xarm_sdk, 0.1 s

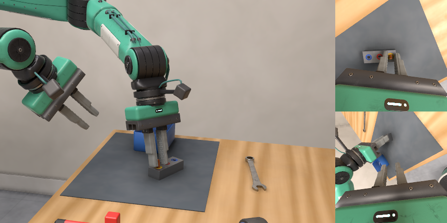R 633 -120 147, 43 57 -70, -41 -57 -71, 22. L 759 -36 40, 19 -16 -97, -61 -79 1, 17. Camera 989 -940 424, -22 93 -28, 97 24 3
right.set_servo_cartesian([633.3, -120.3, 146.9, -134.5, -0.4, -36.3])
right.set_gripper_position(167)
left.set_servo_cartesian([759.2, -36.3, 39.6, 179.6, -14.5, -37.7])
left.set_gripper_position(128)

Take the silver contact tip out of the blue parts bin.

right.set_servo_cartesian([632.9, -120.4, 147.4, -134.5, -0.5, -36.3])
left.set_servo_cartesian([758.9, -35.6, 54.4, 179.7, -14.5, -37.7])
